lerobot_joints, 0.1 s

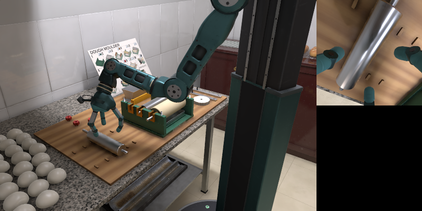R joints 51 20 85 38 -92 112, 405 -293 97, 0 0 -100, -92 -39 0, 84, tips 0 -50 153, 44 25 153, -43 25 153. Torso joints 715. Base. Camera 639 608 644, -42 -79 -44, -88 47 -1
{"j1.pos": 50.8, "j2.pos": 20.3, "j3.pos": 85.4, "j4.pos": 38.1, "j5.pos": -92.1, "j6.pos": 112.3, "grip.pos": 57, "thumb_x.pos": 0.0, "thumb_y.pos": -50.3, "thumb_z.pos": 152.7, "index_x.pos": 43.7, "index_y.pos": 25.2, "index_z.pos": 152.8, "middle_x.pos": -43.4, "middle_y.pos": 25.0, "middle_z.pos": 152.6, "t1.pos": 714.8, "forward.pos": 0.0, "left.pos": 0.0, "turn_left.pos": 0.0}

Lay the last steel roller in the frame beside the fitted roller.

{"j1.pos": 51.0, "j2.pos": 20.3, "j3.pos": 85.6, "j4.pos": 38.1, "j5.pos": -92.3, "j6.pos": 112.4, "grip.pos": 57, "thumb_x.pos": 0.0, "thumb_y.pos": -50.7, "thumb_z.pos": 152.8, "index_x.pos": 43.6, "index_y.pos": 25.4, "index_z.pos": 153.0, "middle_x.pos": -43.2, "middle_y.pos": 25.2, "middle_z.pos": 152.8, "t1.pos": 710.8, "forward.pos": 0.2, "left.pos": 0.0, "turn_left.pos": 0.0}
